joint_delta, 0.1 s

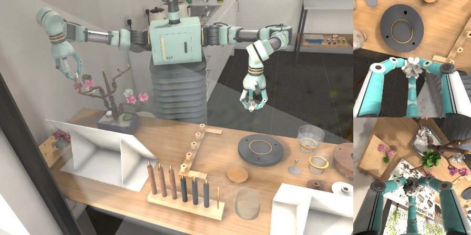R joints 139 68 -113 89 -125 143 66, 411 -466 1120, 1 7 -100, 19 98 8, 33, tips 0 -23 147, 20 12 146, -24 13 147. L joints 101 52 -94 95 -121 114 -61, 512 316 958, 0 -1 -100, 40 -91 1, 34, tips 0 25 146, 23 -12 146, -21 -12 146. Torso joints 303. Base. Camera 1466 24 1577, -82 -4 -57, 1 100 -8

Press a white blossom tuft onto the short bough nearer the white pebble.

R500500500500500500500485t499519491i481488490m521484488 L500500500500500500500485t501487495i485512492m510507495 B500500500
